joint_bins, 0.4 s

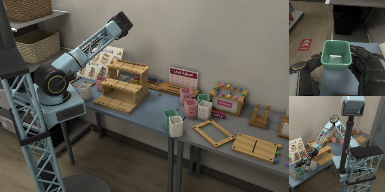R joints -9 67 57 128 17 -10 -9, 227 587 110, -34 66 -67, 89 46 0, 66, tips 0 -47 176, 30 42 178, 0 42 178, -30 42 178. Torso joints 598. Base. Camera -137 -1249 1020, 43 74 -52, 85 -52 -3

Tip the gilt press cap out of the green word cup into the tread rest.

142 160 130 125 99 125 125 85 128 128 128 128 128 128 128 128 128 128 128 128 128 128 128 128
